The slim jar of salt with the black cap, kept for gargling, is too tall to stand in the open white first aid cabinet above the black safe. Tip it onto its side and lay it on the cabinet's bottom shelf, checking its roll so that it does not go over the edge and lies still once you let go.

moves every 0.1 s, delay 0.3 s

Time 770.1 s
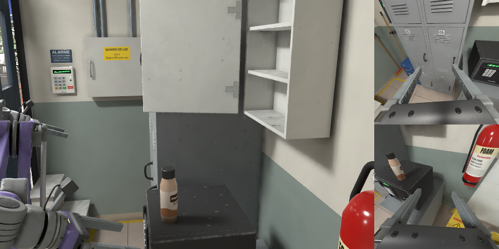C514 R470597405574545550553508415080e384562469 L375590585581539543548498412080e323561454

hold
R500497500 L500496500
R501489501e501489501 L501488501e501491500
R501481501e503478501 L501480501e502483501
R502477503501500500500e505472502 L502476503501500500500e504479500
R502479503e506473502 L502479503500500500500e505482500
R500483500500500500500e507474502 L500483500e506485500
R498490497499500500500e506479501 L498492497e505490499
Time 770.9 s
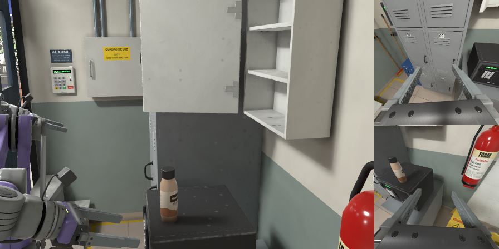C514 R470591405574544551553509415080e385557469 L375583585581538543548499412080e323557454

R498497498 L498501497
L499503499499500501500
L498500498
hold
hold
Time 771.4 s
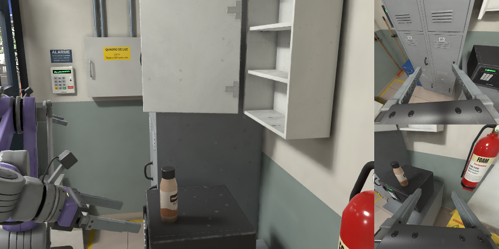C514 R471585406574545550553508415080e388546470 L376578586581539543548498412080e326551454

R504501507500498500500
R505504511501496500500
R506507517502494499500
R508510525502491499500
R512514536503487498500
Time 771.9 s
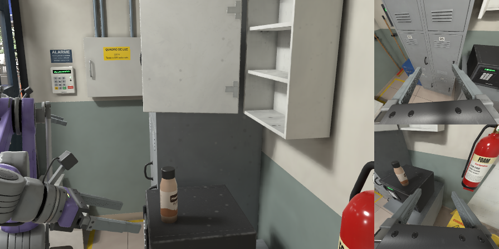C514 R471585406573544552554509417080e387546470 L375578586581539543548498412080e326551454

R514516544503485498500
R513516547503484498500
R510515547502484497500
R508515547501485497500
R508514548501485497500
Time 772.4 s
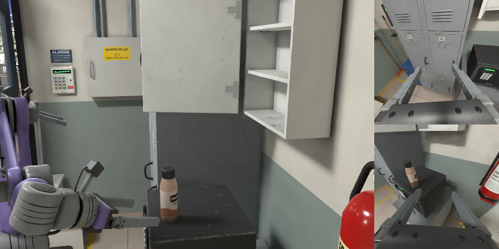C514 R477592424561540569571511431080e384546467 L375578585581539543548498412080e326551454

R507513548500485497500
R505513547499486497500
R503512546498487497500
R501510545498487497500
R501508538498489497500
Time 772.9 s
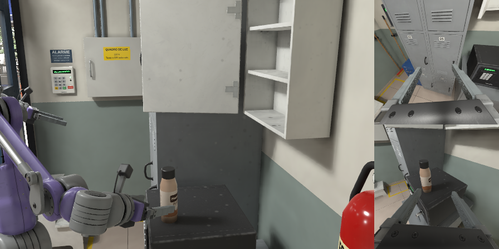C514 R481600451540536584589507454080e380544459 L375578585581539543548498412080e326551454

R501506530498492497500
R500504521499495498500
R499503513499497499500
hold
R500500501
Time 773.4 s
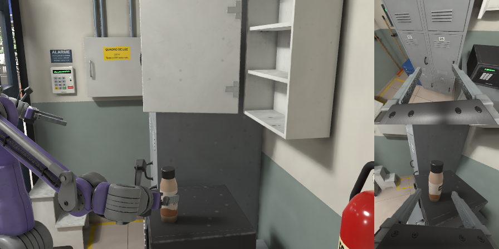C514 R482605471525537589596501473080e379543453 L375578585581539543548498412080e326551454

hold
hold
R501501504
R503503509
R505506516
R506509522500500499500
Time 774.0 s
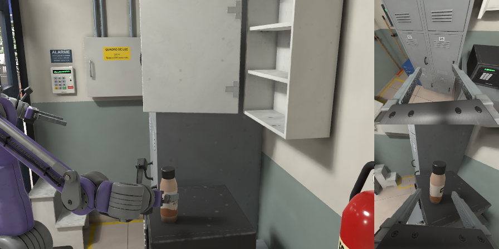C514 R481605474524538590597500474080e379543453 L375577585581539543548498412080e326551454

R507510525
R507510525
R507508521
R505507516500500500490
R503504511
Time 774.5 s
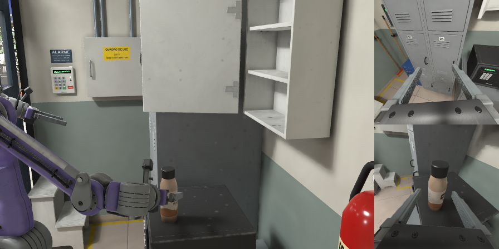C514 R484609485524538590597500475080e380543450 L375577585581539543548498412080e326551454

R501502506
R501501502
hold
R500500500
R500500500500500500460
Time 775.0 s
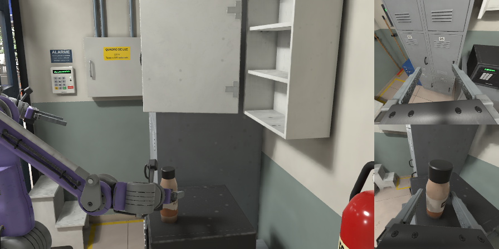C514 R486612491524538590597500475070e383542448 L375577585581539543548498412080e326551454

R500500500500500500460
R500500500500500500460
R500500500500500500490
R500500500500500500490
R500500500500500500490
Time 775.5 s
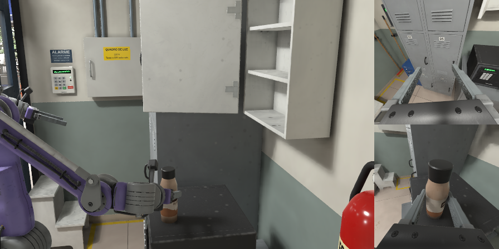C514 R487612491524538590597499475051e383542448 L375577585581539543548498412080e326551454

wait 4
R500497500
R500493500
R502486501499501500500
R506480502496502499500
R513473504492503497500
R520469506488505496500
R523470506486506496500
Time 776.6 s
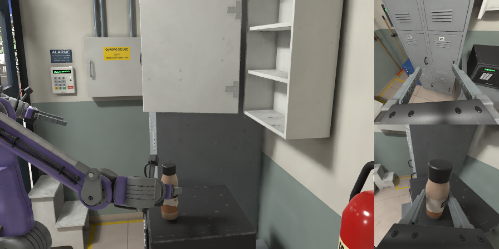C514 R487608492525540589596499474050e380542448 L375577585581539543548498412080e326551454

R523472506485506495500
R524474506485506495500
R524475507485506495500
R524476506485506495500
R525477506485507494500
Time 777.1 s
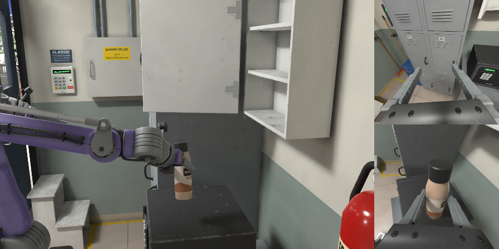C514 R499593495536558573593484467050e373544445 L375577585581539543548498412080e326551454

R525477505485507493500
R524476505485506492500
R524476504486506491500
R525477503487507490500
R524477503487507490500
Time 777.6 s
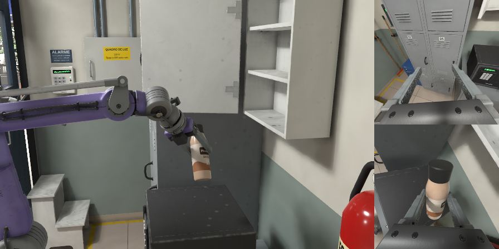C514 R511582498549571551587466464050e379542442 L375577585581539543548498412080e326551454

R523477503487507489500
R523477502488507488500
R523477502489506488500
R523478501489506488500
R522479501489506487500
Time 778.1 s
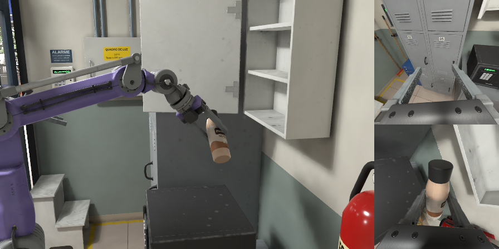C514 R526568500568570522572440466050e389541443 L375577585581539543548498412080e326551454

R522478501489506486500
R523478501489506486500
R524478501489506487500
R526479501489506488500
R525482502491505489500
